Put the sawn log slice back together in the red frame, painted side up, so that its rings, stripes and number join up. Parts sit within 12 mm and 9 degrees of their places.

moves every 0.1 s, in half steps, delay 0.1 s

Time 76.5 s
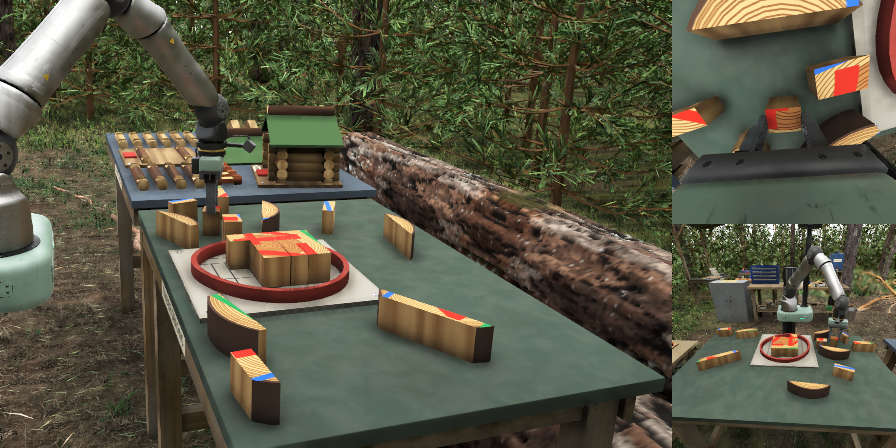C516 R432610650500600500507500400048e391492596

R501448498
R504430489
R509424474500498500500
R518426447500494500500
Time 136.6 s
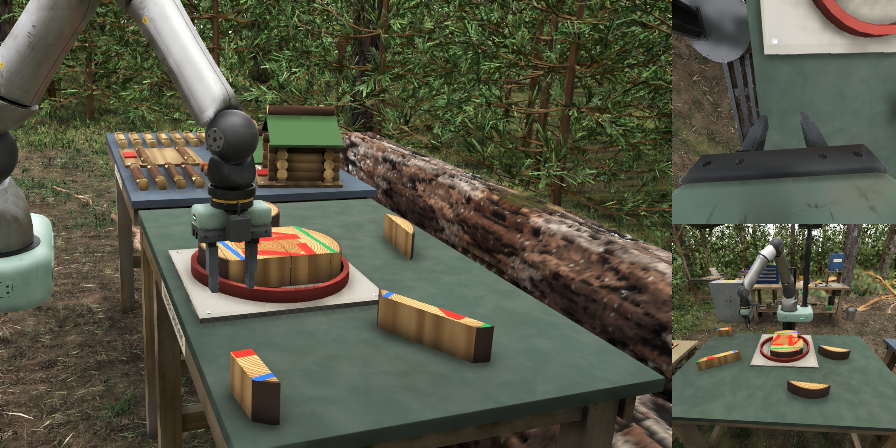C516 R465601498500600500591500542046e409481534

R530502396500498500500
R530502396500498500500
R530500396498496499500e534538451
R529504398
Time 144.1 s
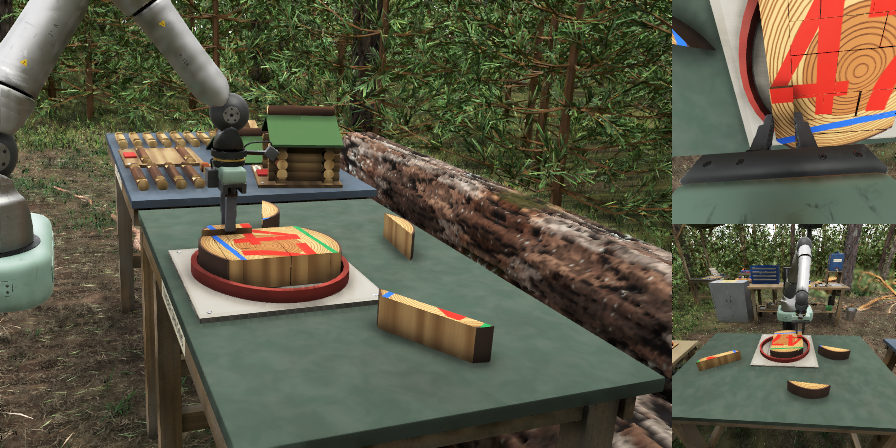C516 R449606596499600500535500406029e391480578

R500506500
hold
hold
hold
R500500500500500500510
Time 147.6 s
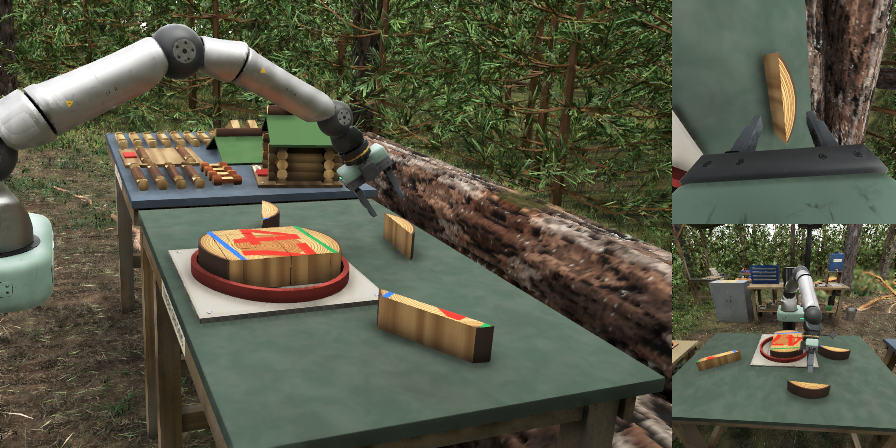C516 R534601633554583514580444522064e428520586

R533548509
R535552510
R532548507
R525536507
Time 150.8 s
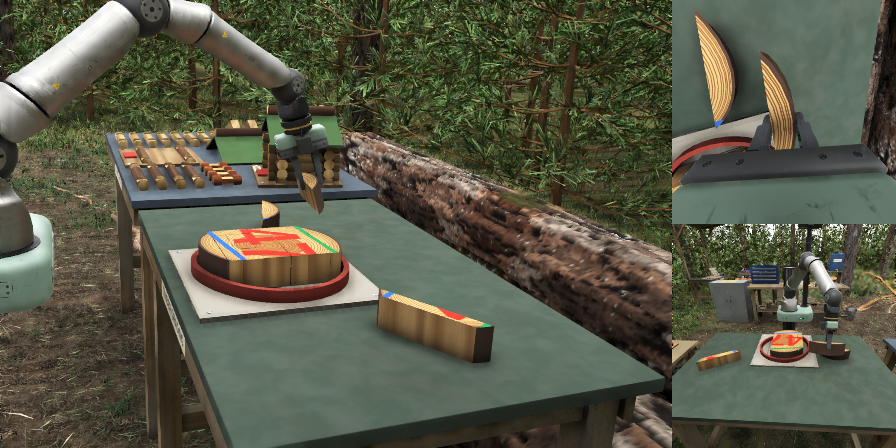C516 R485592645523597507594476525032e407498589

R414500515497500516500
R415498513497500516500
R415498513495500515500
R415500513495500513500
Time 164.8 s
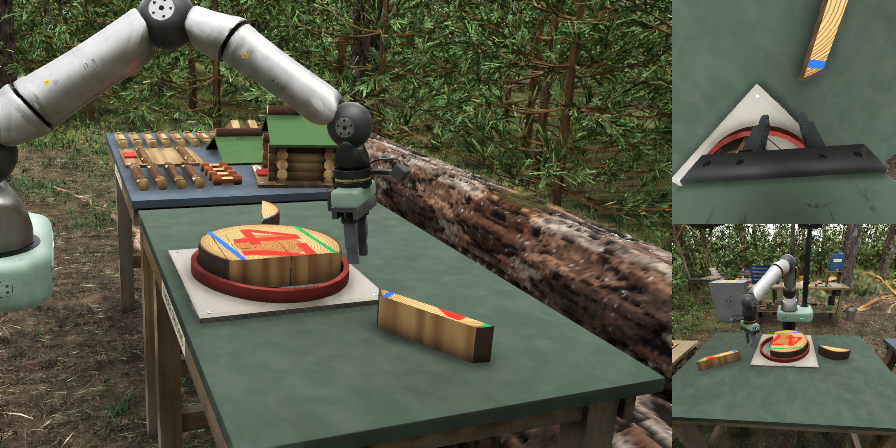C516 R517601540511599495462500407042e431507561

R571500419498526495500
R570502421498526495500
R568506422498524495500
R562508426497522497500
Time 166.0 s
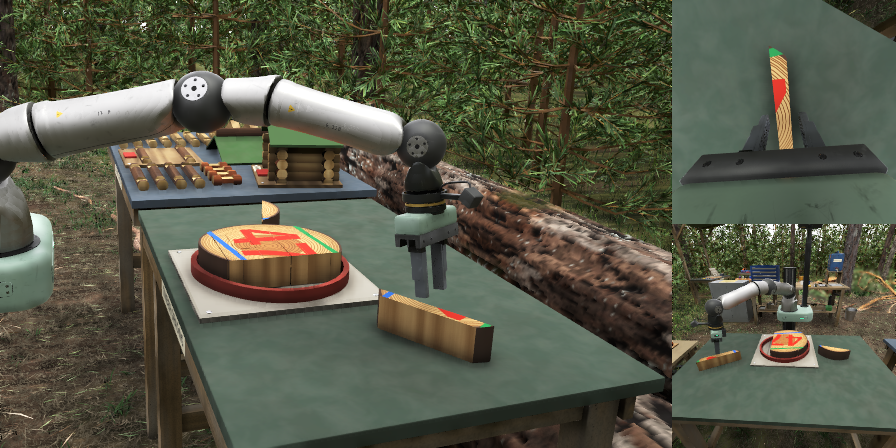C516 R541602511513598489436500423042e446535540

R502528501
R502532501
R500526500
R500518500
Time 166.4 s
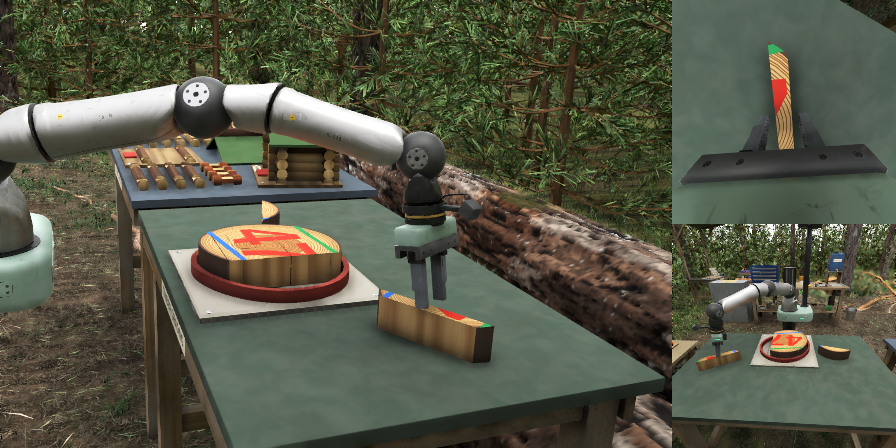C516 R541608511513598489436500423042e447537540

R500510500
R500504500
hold
R500500500500500500475
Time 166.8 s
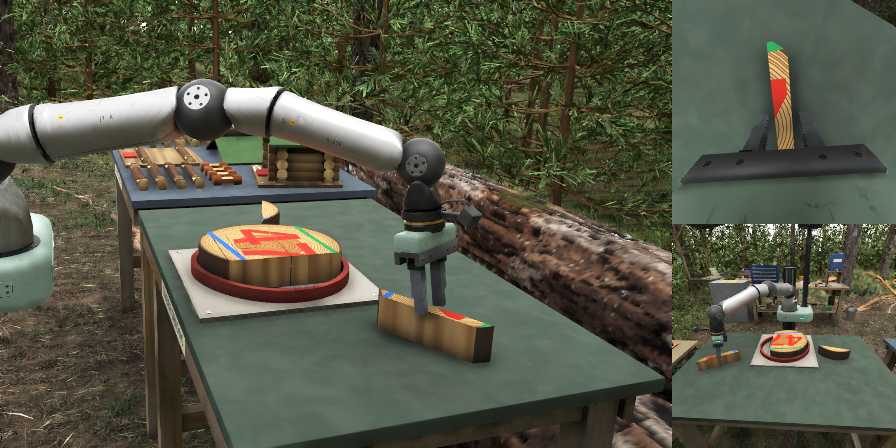C516 R542610511513598489436500423042e447538540

R500500500
hold
hold
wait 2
R499476502500500500490
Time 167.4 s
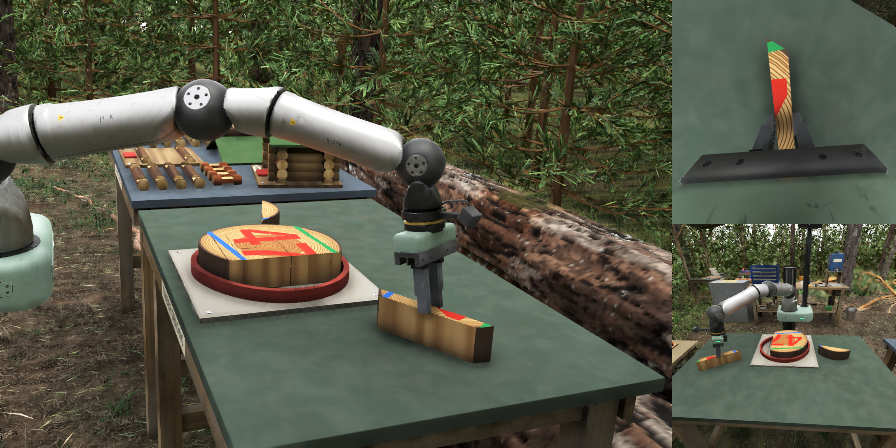C516 R541610511513598489436500423024e447538540

R494450504500498500500
R480426516501490498500e481432531
R464420530500480500500
R449422542500472500500
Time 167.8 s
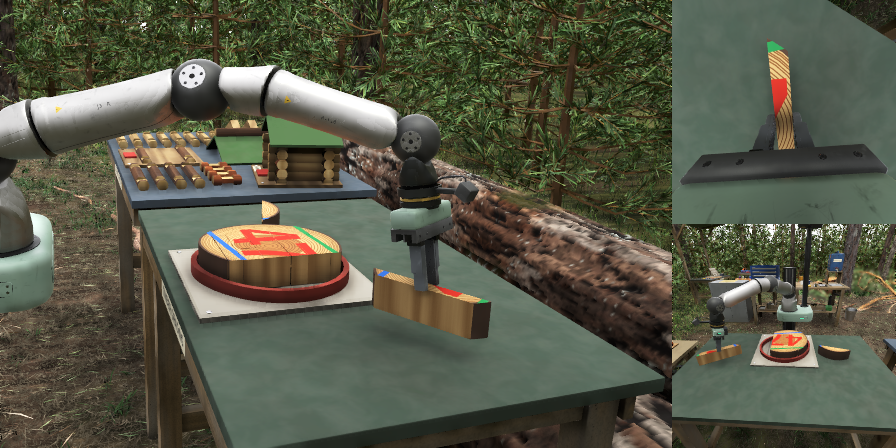C516 R537596515515598490442500418024e443525545

R437436548499468502500
R433460553499466502500
R434482555500466500500
R435496553502466501500
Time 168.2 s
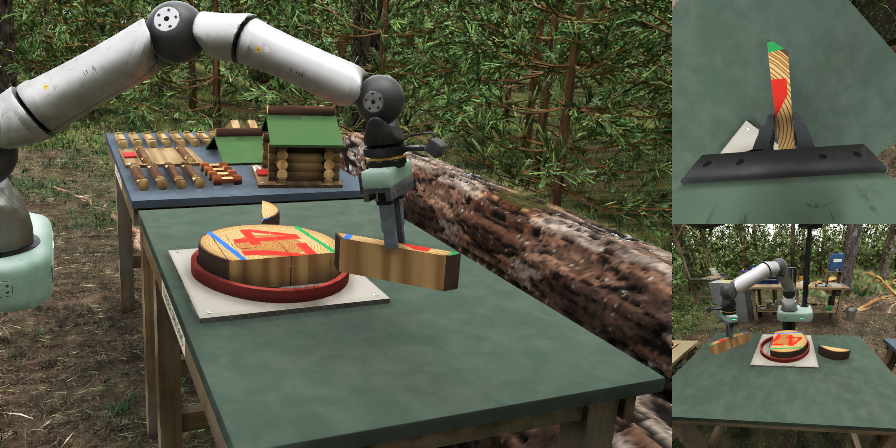C516 R523587526517598494465500406024e430504555

R432498555499466502500
R433498553499466502500
R433498553500466500500
R433498551500466500500
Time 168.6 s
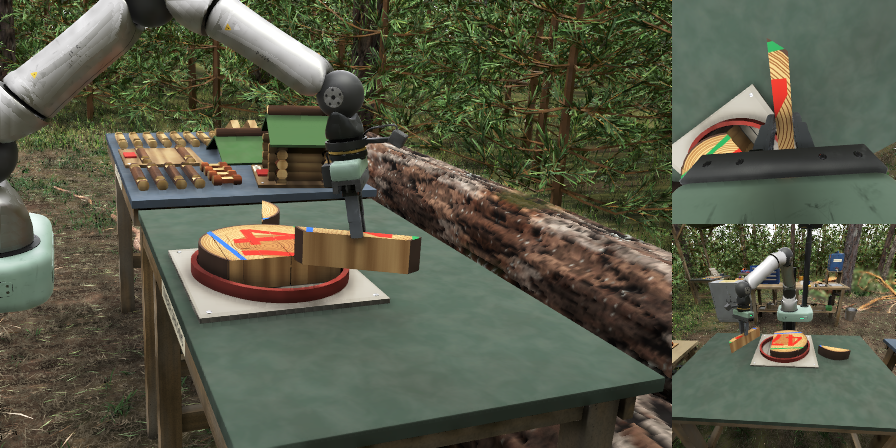C516 R509587537518598498490500400024e418491558

R434500555501464503500
R435500553499464502500
R435502553500466500500
R435506552500468500500e456470504
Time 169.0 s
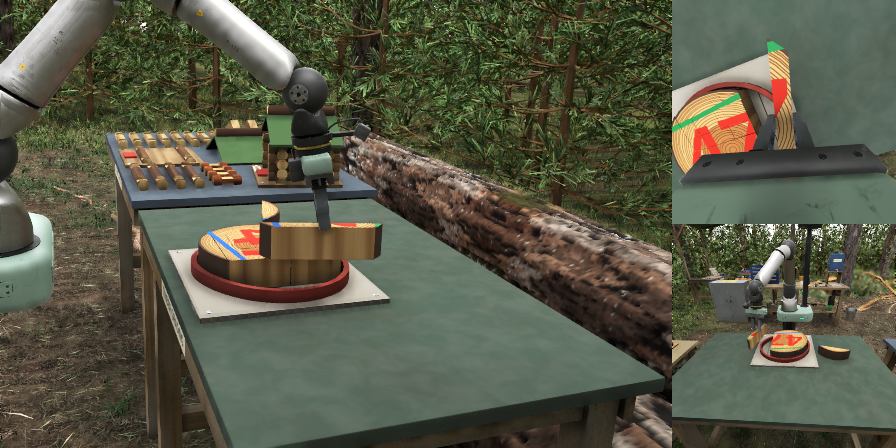C516 R494587549518598503517500401024e407482558

R441510547499470502500e463478504
R456510535501476503500e474484502
R471506524502486501500
R486504510500494500500
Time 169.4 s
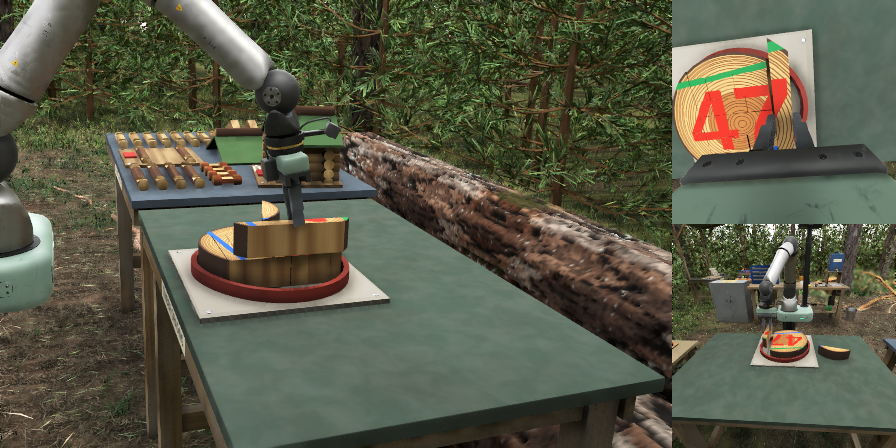C516 R484589557516598506534500406024e401478559

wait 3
R500498500
hold
hold
R500512500
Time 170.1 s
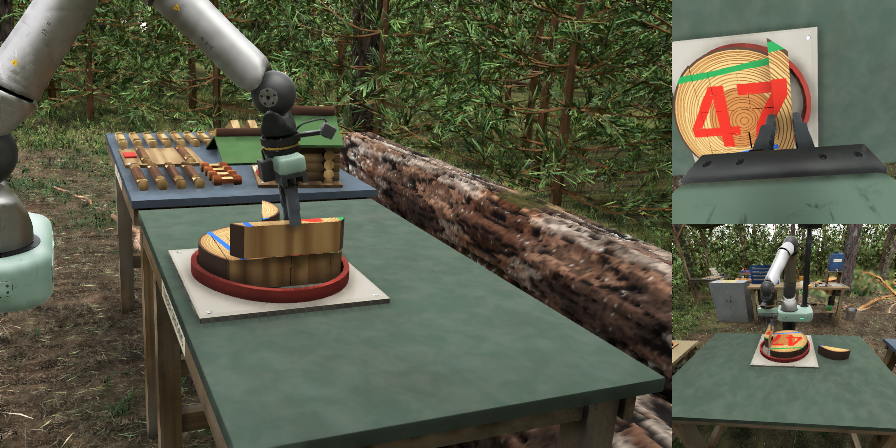C516 R483589558516599506535500406024e401478559

R499528502501500498500
R499542504
R497550508
R498548506
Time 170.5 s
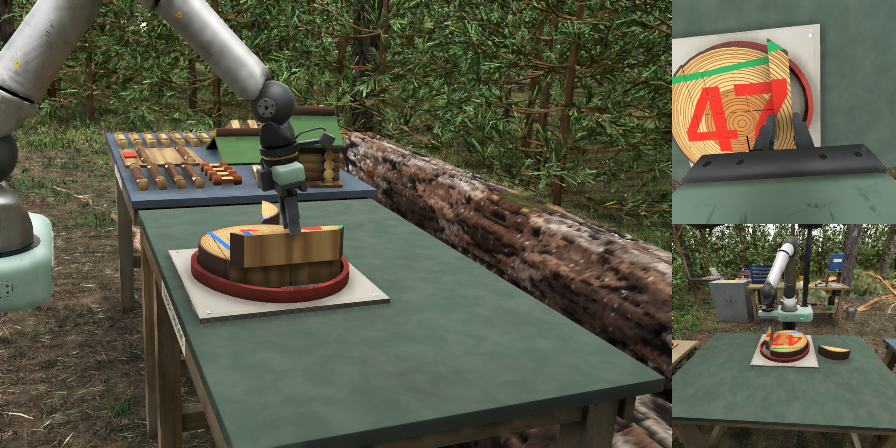C516 R483596558517598506535500406024e405481560

R499542504
R499530502
R499520502
R500510500
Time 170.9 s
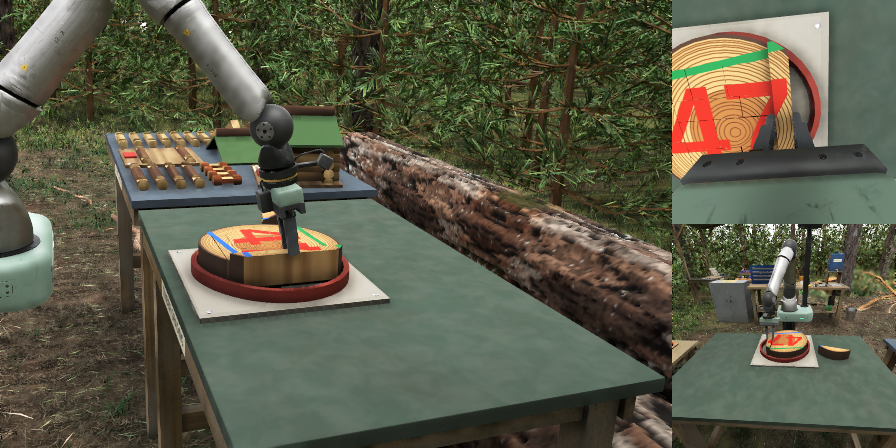C516 R483605559517598506535500406024e409484560

R500506500
hold
hold
hold
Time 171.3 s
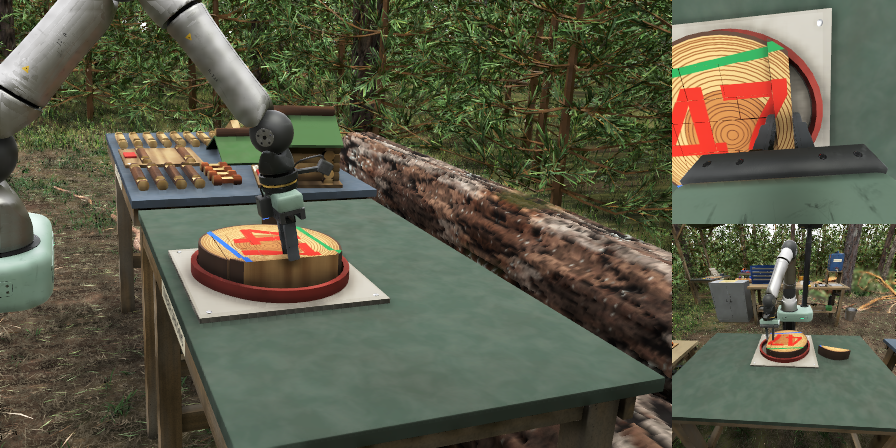C516 R483606559517598506535500406024e409484560

R500500500500500500510
hold
hold
hold
R498490499
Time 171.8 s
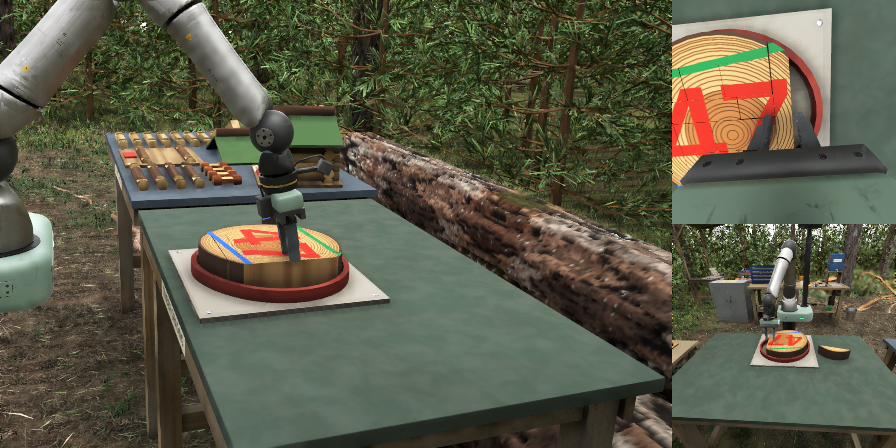C516 R483606559517598506535500406034e409484560

R497474501
R498470512497494501500
R495480532497486501500
R490492554499478502523
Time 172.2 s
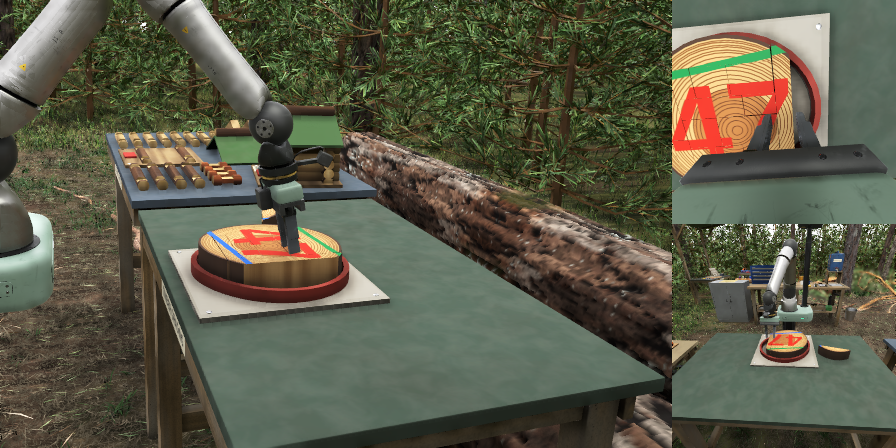C516 R483601561516599506538499408034e406482561

R487496574499472504500
R486500584498468506500
R484502588498464506500
R482500587499464504500
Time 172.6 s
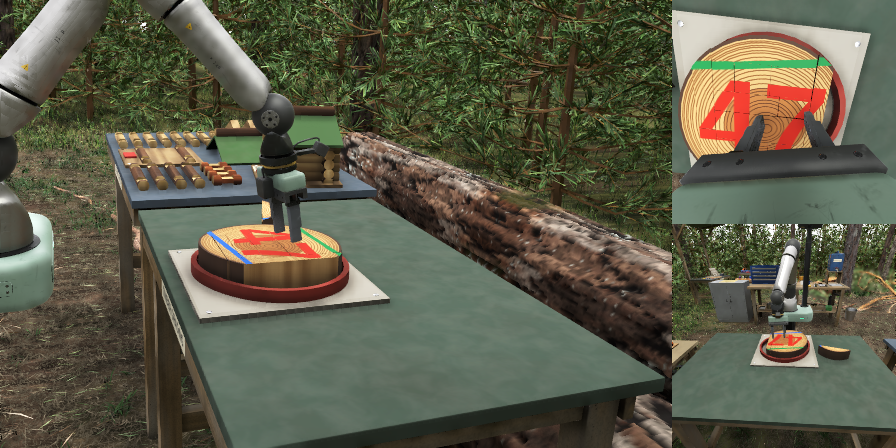C516 R480601577512599508558500418057e405483566

R485500586497466503500
R485500586497466503500
R485500586497466503500
R485500586497466503500e498516537
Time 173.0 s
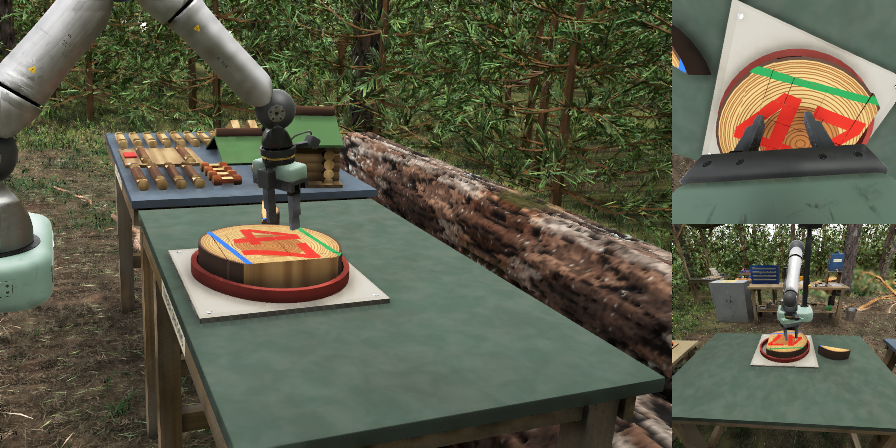C516 R476601596507599508577500436057e405485572

R484500588497464503500
R484500588497464503500
R485500586497466501500
R483500585496466501500
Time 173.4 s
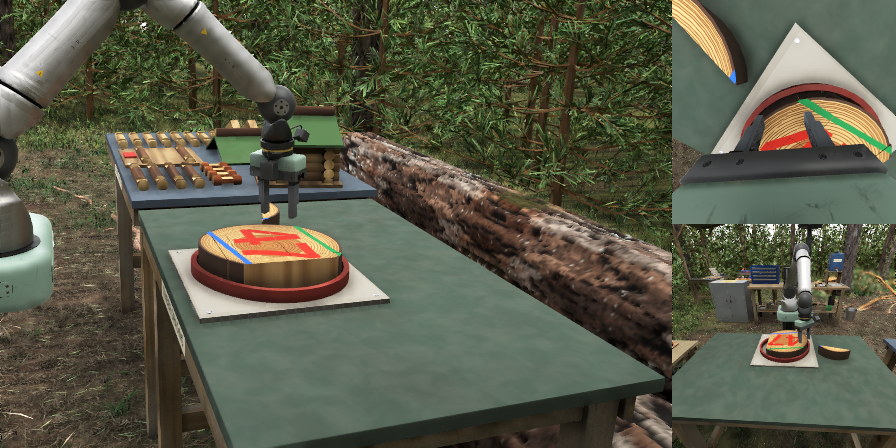C516 R473601615503600506591500459057e405490580

R482500587496466501500
R484502588496466501500
R486502584496466501500
R485504586497466501500
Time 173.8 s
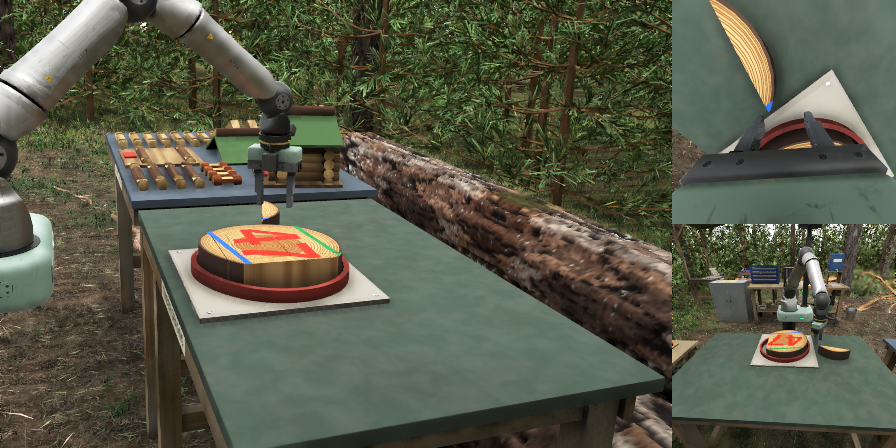C516 R469601634501600503599500484057e406496589

R486508582496466501500
R487510567496472501500
R490510547497482501500
R495506526500490500500
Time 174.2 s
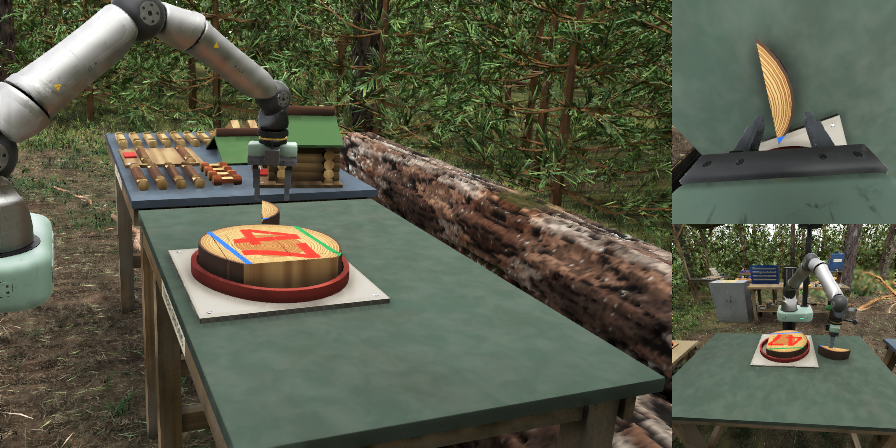C516 R466602651500600500600500507057e407504596

hold
R499500502
R500500500500500500500
hold
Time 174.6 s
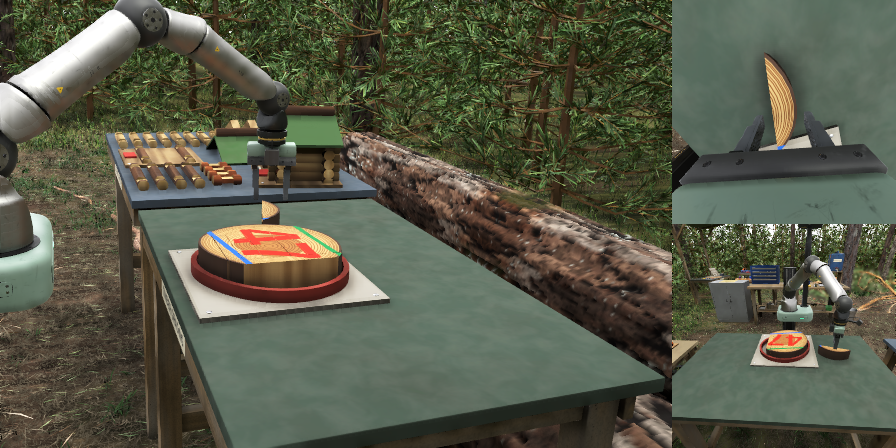C516 R466603653500600500599500510057e407504597

hold
hold
R502514501
R501528503
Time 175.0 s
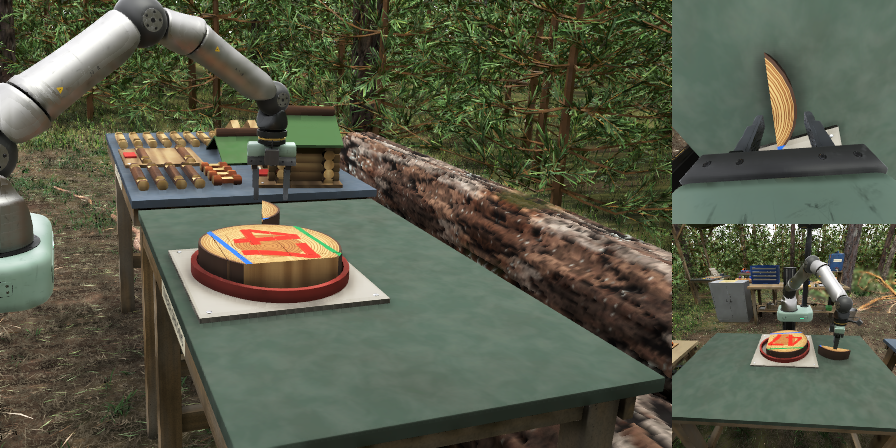C516 R466604653500600500599500510057e407505597

R501532503e502514511
R500524500e499510510
R500518500
R500512500
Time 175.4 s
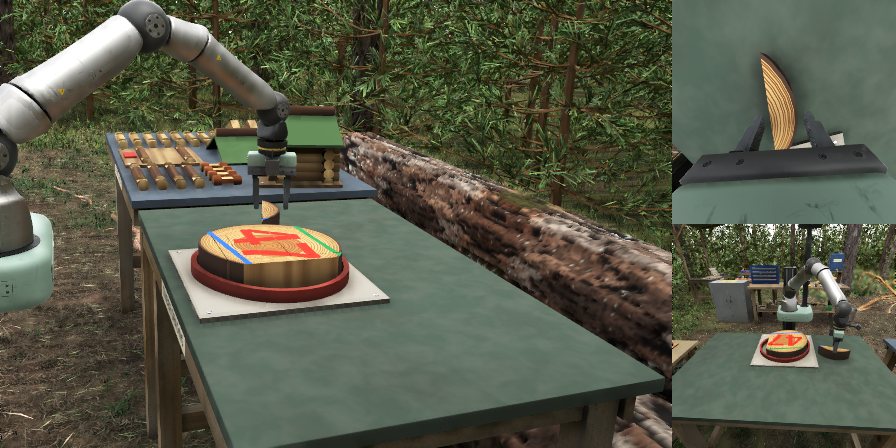C516 R466610653500600500599500510057e408508599

hold
hold
R500500500500500500476
hold
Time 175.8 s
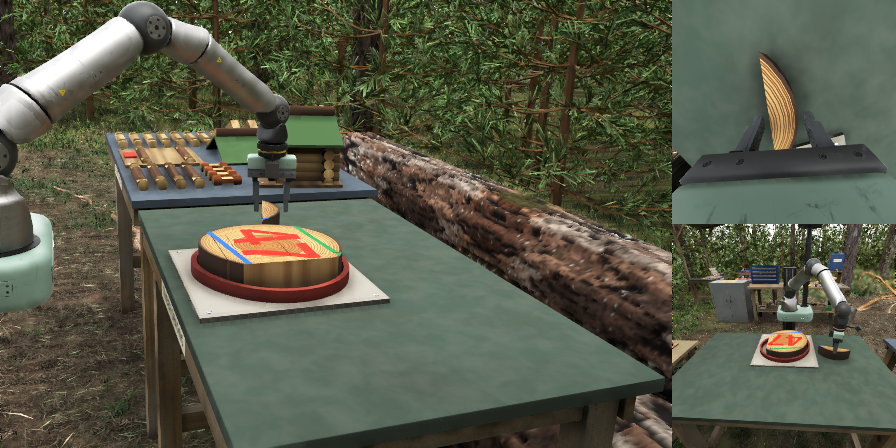C516 R466610653500600500599500510057e408508599

hold
hold
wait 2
R500474500500500500490
R502448494500502500500
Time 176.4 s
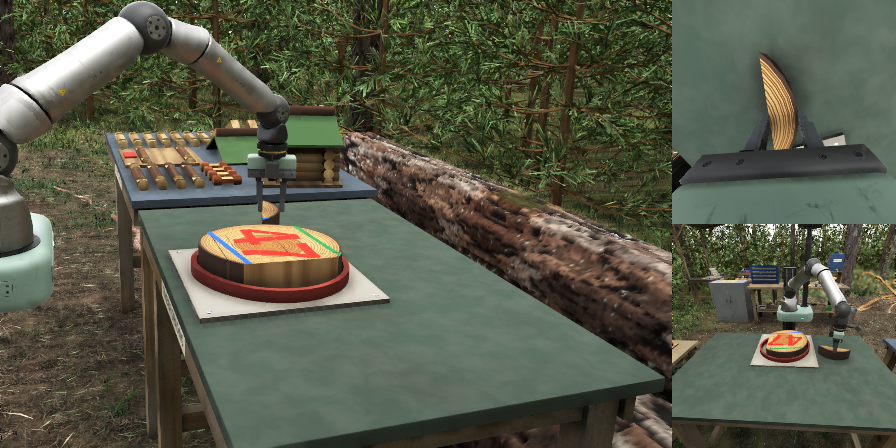C516 R466610653500600500599500510040e408507599

R505428474501508498500
R511422451500518500500
R514424431500526500500
R516436419500528500500
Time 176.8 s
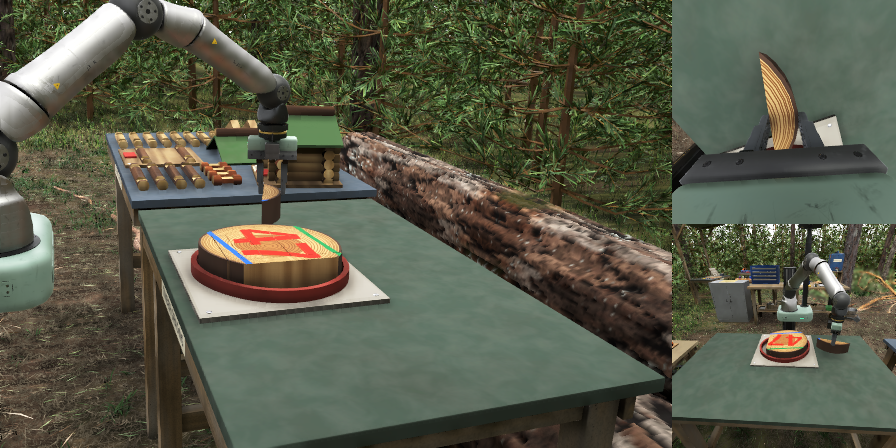C516 R468594646500600500600500501040e404496591

R515460414500530500500
R518482413499532502500
R517496415499532502500
R517500415500532500500
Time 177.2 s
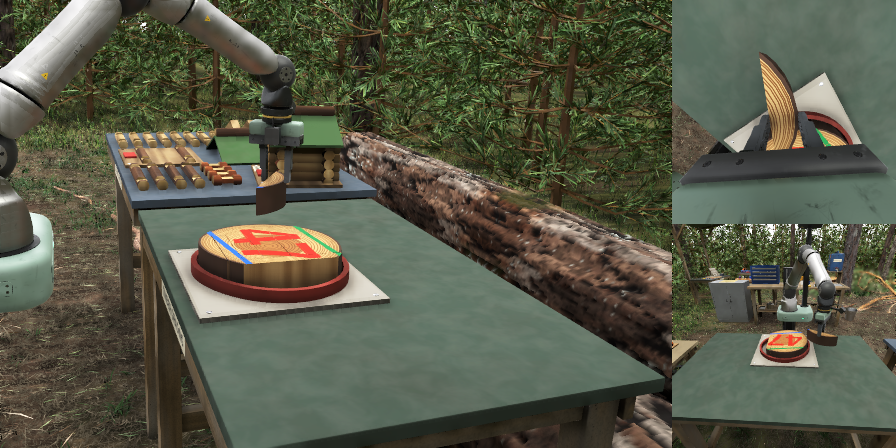C516 R471587627500600500597500478040e402489582

R517500415500532500500
R518498413500530500500
R518498413500530500500e497486478
R515498414500532500500e496490480
